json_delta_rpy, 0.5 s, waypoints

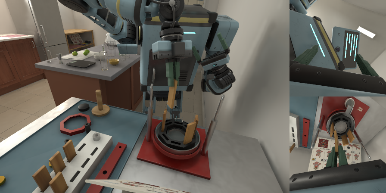R 449 -90 1155, 34 8 -94, -26 97 -1, 7. L 192 112 1235, -18 -58 79, 57 59 56, 110. Base. Camera 850 -213 1337, -86 7 -50, 7 100 3

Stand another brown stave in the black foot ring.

{"right": {"position": {"x": 7.3, "y": 76.0, "z": -67.9}, "rotation": {"roll": 0.1, "pitch": 0.0, "yaw": 9.3}, "grip": 0.00}, "left": {"position": {"x": 0.7, "y": 0.2, "z": -0.6}, "rotation": {"roll": 0.0, "pitch": 0.1, "yaw": 0.0}}, "base": {"forward": -0.1, "left": -0.1, "turn_left": 0.0}}
